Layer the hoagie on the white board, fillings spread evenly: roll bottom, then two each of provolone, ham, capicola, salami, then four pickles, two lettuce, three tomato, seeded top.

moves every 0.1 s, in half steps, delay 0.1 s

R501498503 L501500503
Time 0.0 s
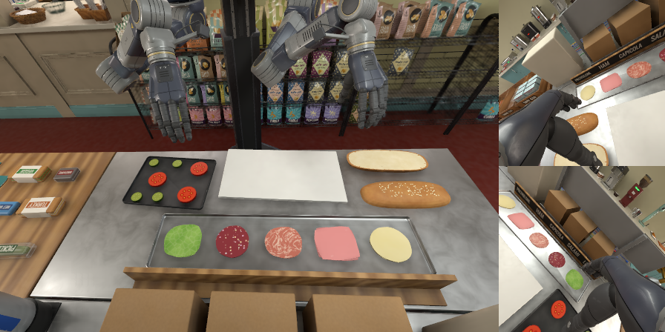C548 R458587367500600500524500403096t515488623i521606624m504606625r487607622l472604602e395581422 L565593381500600500476500597096t515512623i521394624m504394625r487393622l472396602e512589440

B504503494
B513509480
B525517462
B535523448
L507504495 B541526441
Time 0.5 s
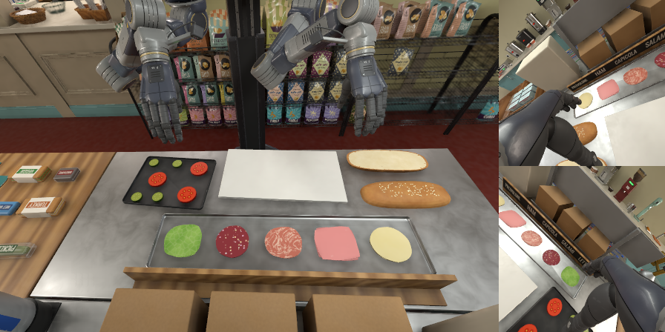C548 R453587364500600500516500401096t515488623i521606624m504606625r487607622l472604602e395581423 L561593370500600500484500599096t515512623i521394624m504394625r487393622l472396602e513590434

B540525441
B534522449
B524516463
B512508481
hold
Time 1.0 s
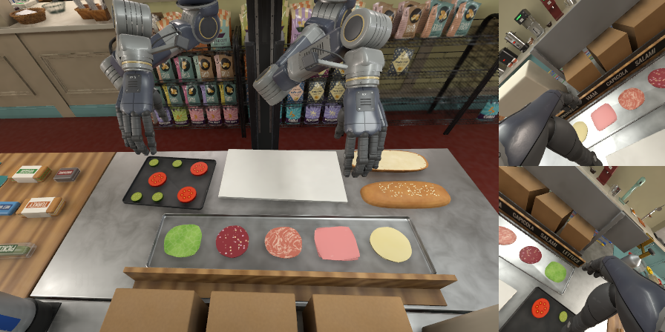C548 R442587357500600500497500400096t515488623i521606624m504606625r487607622l472604602e396581428 L550594343500600501503499600096t515512623i521394624m504394625r487393622l472396602e514590413

hold
hold
hold
hold
hold
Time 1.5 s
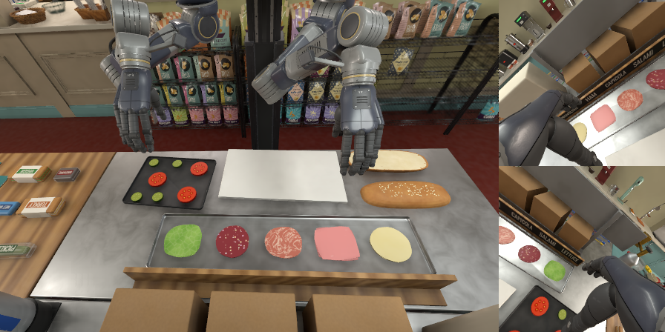C548 R442587358500600500498500400096t515488623i521606624m504606625r487607622l472604602e396581427 L549593344500600500502500600096t515512623i521394624m504394625r487393622l472396602e514590414

hold
hold
hold
hold
L504500500
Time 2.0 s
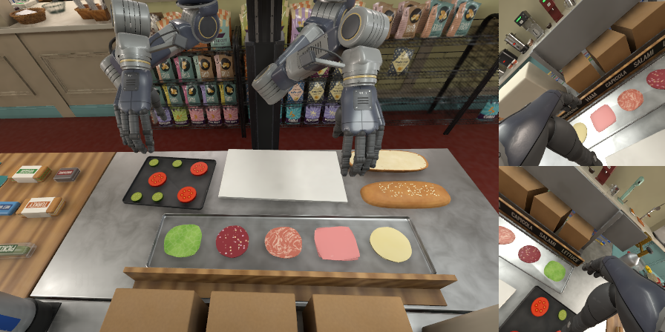C548 R442587358500600500498500400096t515488623i521606624m504606625r487607622l472604602e396581427 L549593344500600500502500600096t515512623i521394624m504394625r487393622l472396602e514590414

L509498501
L514496499497498501500e511506493
L523494497496496500500e520514489
L531492495495494497500e526518487
L538492494493494496500e534520485
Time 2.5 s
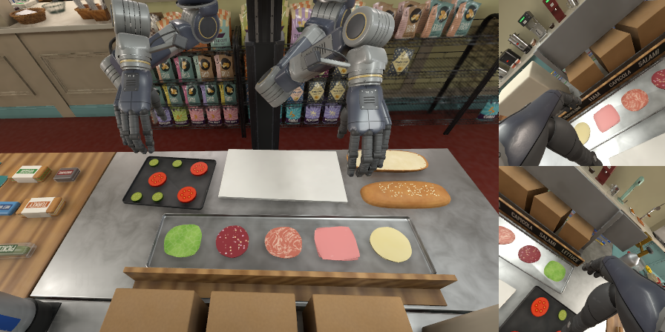C548 R442587358500600500498500400096t515488623i521606624m504606625r487607622l472604602e396581427 L553593343501600498500502600096t515512623i521394624m504394625r487393622l472396602e516591412

L544492495492494498500e542524483
L549492496492494498500e549526480
L552492498493494496500e555530481
L556494500493494496500e563532483
L559498502494494494500e570534487
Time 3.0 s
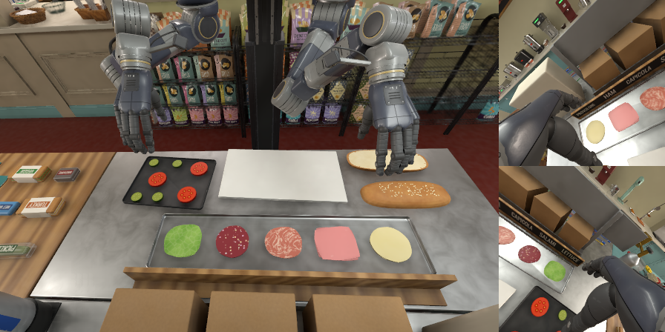C548 R442587358500600500498500400096t515488623i521606624m504606625r487607622l472604602e396581427 L567590341505599491494509599096t515512623i521394624m504394625r487393622l472396602e532599407

L561504505494496494500e576538493
L559508509496496495500e579538499
L558514515499498495500e582538506
L556520519500498496500e585538512
L553526524502500497500e587538520
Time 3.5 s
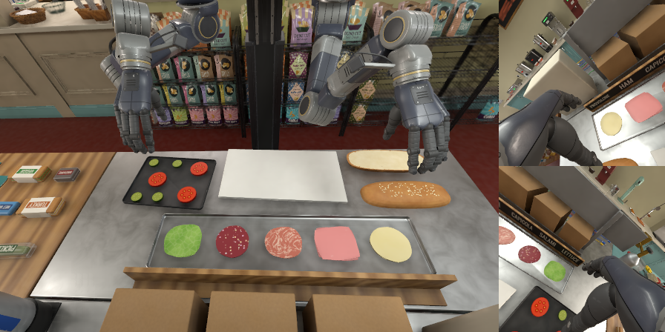C548 R442587358500600500498500400096t515488623i521606624m504606625r487607622l472604602e396581427 L583593343511599489492512599096t515512623i521394624m504394625r487393622l472396602e554610407

L551532527505502496500e585536528
L549534531505502499500e581532535
L546532536505502499500e579528539
L545526538e575524541
L543520537503502499500e572518544
